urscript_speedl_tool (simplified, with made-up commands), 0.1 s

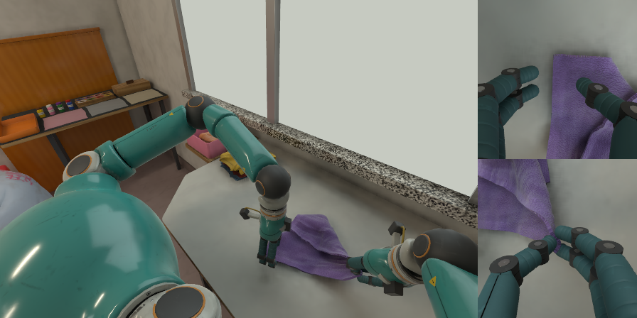R 227 515 292, -11 89 44, 92 26 -29, 0, tips 0 -8 147, 12 6 147, -12 4 148. L 47 558 385, 0 100 0, 43 0 90, 41, tips 0 30 145, 12 -28 147, -12 -28 147. Base. Camera 598, -4 56 83, 100 8 0

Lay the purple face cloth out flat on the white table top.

right: speedl(in_tool([0.000, 0.000, 0.000, 0.00, 0.00, 0.00]), a=5)
right: rq_move(255)
right: set_thumb([0.000, 0.000, 0.000])
right: set_index([0.000, 0.000, 0.000])
right: set_middle([0.000, 0.000, 0.000])
left: speedl(in_tool([-0.003, 0.013, 0.020, 0.00, 0.00, 0.00]), a=5)
left: rq_move(172)
left: set_thumb([0.000, 0.000, 0.000])
left: set_index([0.000, 0.000, 0.000])
left: set_middle([0.000, 0.000, 0.000])
set_base([0.000, 0.000, 0.00])
